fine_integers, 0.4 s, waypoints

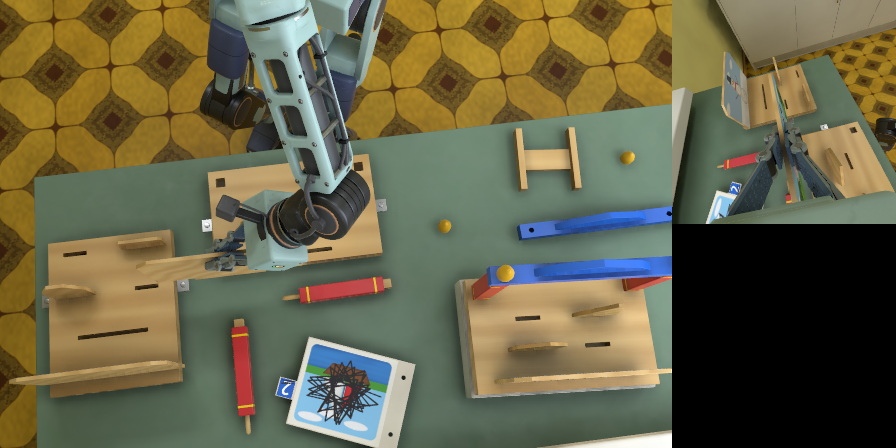R 526 151 219, 33 -53 -78, -85 -53 0, 5. Camera 634 395 1194, -23 -10 -97, -42 91 0
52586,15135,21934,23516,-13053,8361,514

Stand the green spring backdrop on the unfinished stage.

44175,22451,20892,23498,-12996,8255,87
